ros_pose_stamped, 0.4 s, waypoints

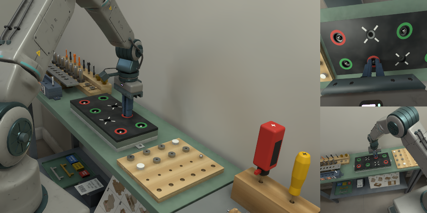R 588 187 56, 0 0 -100, 23 97 0, 10. Base. Camera -146 -526 552, 72 56 -42, 64 -77 6
pose: {position: {x: 0.5883, y: 0.1865, z: 0.0561}, orientation: {x: -0.117, y: -0.993, z: -0.001, w: 0.002}}
gripper: {position: 0.0102}
base: {forward: 0.0000, left: 0.0000, turn_left: 0.000}

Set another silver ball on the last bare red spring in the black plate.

pose: {position: {x: 0.5885, y: 0.1857, z: 0.0559}, orientation: {x: -0.117, y: -0.993, z: -0.002, w: 0.002}}
gripper: {position: 0.0252}
